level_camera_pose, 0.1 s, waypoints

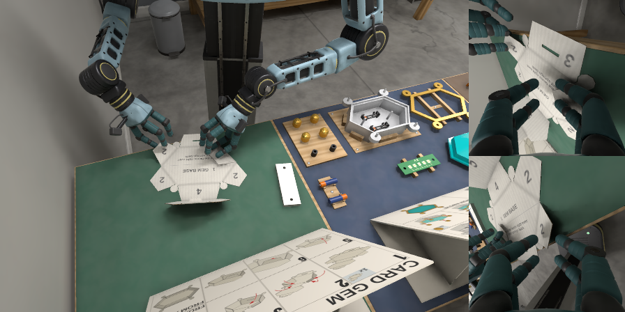R -198 627 489, 54 82 -19, -77 58 28, 25, tips 19 -20 131, 19 21 131, -19 20 131, -19 -20 131. L -54 623 455, -58 68 -44, 67 71 22, 24, tips 19 20 131, 19 -20 131, -19 -20 131, -19 20 131. Base. Camera 654, 1 82 57, 100 -2 0
R450657372554582481423558528025t500500500i500500500m500500500r500500500 L487656364442568456567571522024t500500500i500500500m500500500r500500500 B500500500

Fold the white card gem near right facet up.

R453654370554582480423558528026t500500499i500501500 L486657364442569457567571522033t500509502r500512503
